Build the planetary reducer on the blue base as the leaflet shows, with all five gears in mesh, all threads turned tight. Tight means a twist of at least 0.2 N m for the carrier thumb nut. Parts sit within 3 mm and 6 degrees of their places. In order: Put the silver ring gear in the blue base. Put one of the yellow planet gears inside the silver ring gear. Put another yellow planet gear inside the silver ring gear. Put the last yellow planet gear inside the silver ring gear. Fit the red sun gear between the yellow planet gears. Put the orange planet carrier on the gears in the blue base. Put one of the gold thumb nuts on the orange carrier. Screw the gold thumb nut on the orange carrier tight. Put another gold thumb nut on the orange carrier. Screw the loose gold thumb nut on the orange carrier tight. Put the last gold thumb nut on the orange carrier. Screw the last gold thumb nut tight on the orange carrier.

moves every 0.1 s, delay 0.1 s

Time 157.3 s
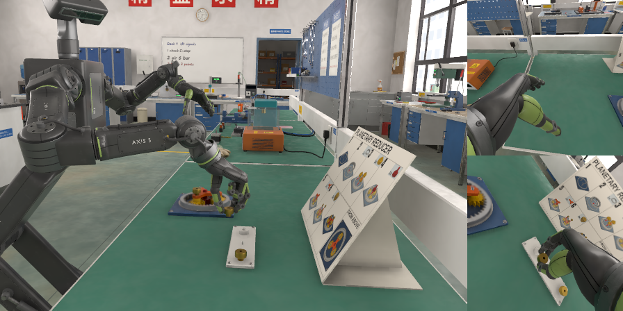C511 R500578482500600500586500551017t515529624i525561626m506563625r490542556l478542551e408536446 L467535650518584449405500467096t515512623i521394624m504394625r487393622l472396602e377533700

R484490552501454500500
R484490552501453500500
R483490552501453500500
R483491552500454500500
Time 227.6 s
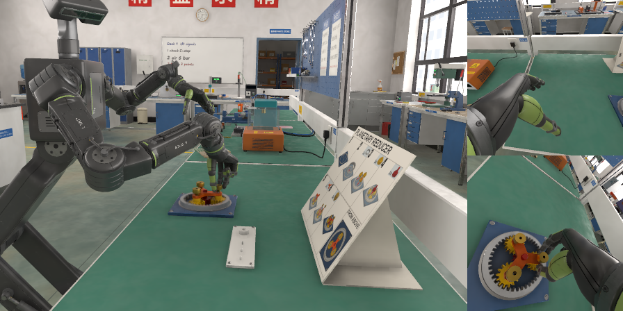C511 R492582539500600500524500597030t515524624i523569625m506570625r490541566l479539560e432551471 L468536650518584449405500467096t515512623i521394624m504394625r487393622l472396602e377533700

R499499500500445500500t500503500i500496500m500495500
R499499500500446500500
R499498500500453499500t500503501i500496500m500495500
R499498500500465499500t500503501i500496500m500495500
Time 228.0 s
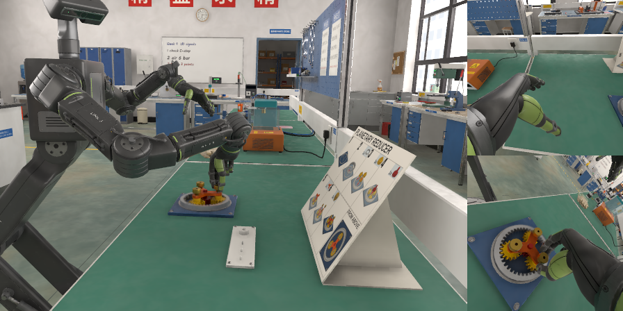C511 R492581540500600500449500586023t515526624i523565625m506565625r490541566l479539560e445545484 L468536650518584449405500467096t515512623i521394624m504394625r487393622l472396602e377533700

R498499499500487500500i500496500m500495500
R499499499500511500500t500499500i500498500m500495500
R499500498500532500500t500507498m500499499l500500499
R499500498500546500500t501515496i499496498m500495497r500500497l500500498
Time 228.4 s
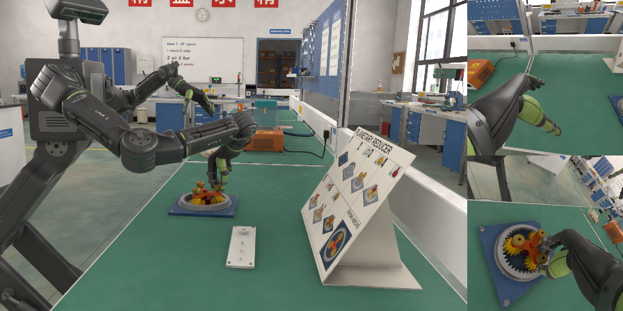C511 R492581540500600500449500586021t515526625i524563625m506561626r490541566l479539560e446545485 L467536650518584448405500467096t515512623i521394624m504394625r487393622l472396602e377533700

R500499498500553500500t503522493i499492497m500492495l500500497
R499499498501555500500t504520494r500500497l501500497
R499499499501554500500i499491497m499490496r500500497
R499498500501553500500r500500497l501501498e476511486
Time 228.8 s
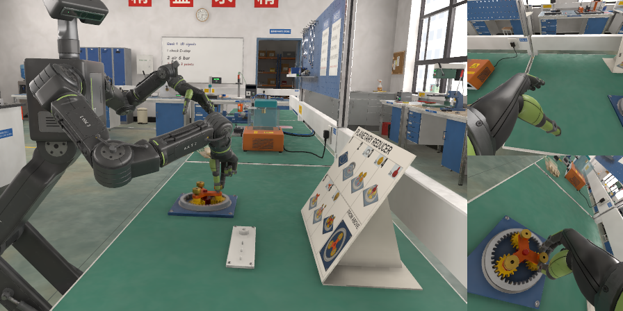C511 R492582539499600500533500594018t514530624i524563625m507562625r490540562l479539556e431551470 L467535650518584448405500467096t515512623i521394624m504394625r487393622l472396602e377533700

R499498500500553500500r500500497l500500498
R499498500500554499500r500500497l500500498
R499498500500554499500l500500498
R499498500501555499500t504518495r500500498
